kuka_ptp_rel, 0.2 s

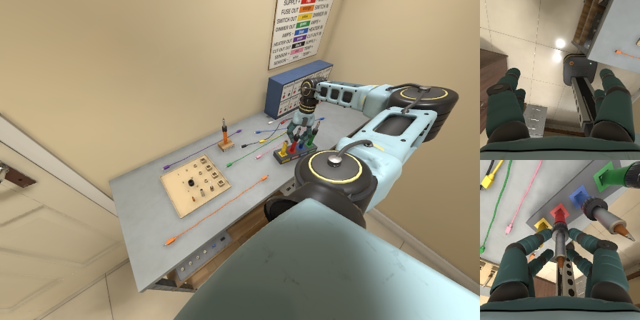R joints 74 112 -91 85 -79 79 -54, 234 -645 134, -5 9 -100, -91 -42 0, 21, tips 18 -18 132, 19 19 131, -19 18 131, -19 -18 131. L joints 136 67 -115 118 -67 98 -41, 391 268 328, 0 0 -100, 0 -100 0, 112, tips 19 66 131, 19 -66 131, -19 -66 131, -19 66 131. Torso joints 723. Base. Head -52 50. Camera 100 -62 619, 40 -51 -76, -78 -62 0

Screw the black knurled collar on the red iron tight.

R: PTP_REL {A1 -0.14, A2 -0.03, A3 0.11, A4 -0.05, A5 0.36, A6 -0.15, A7 3.27}
R: GRIP(4.1)
R: SET_thumb({thumb_x 0.0, thumb_y 8.6, thumb_z -4.3})
R: SET_index({index_x 0.0, index_y -13.2, index_z -6.7})
R: SET_middle({middle_x 0.0, middle_y -13.9, middle_z -7.0})
R: SET_ring({ring_x 0.0, ring_y 12.9, ring_z -6.0})
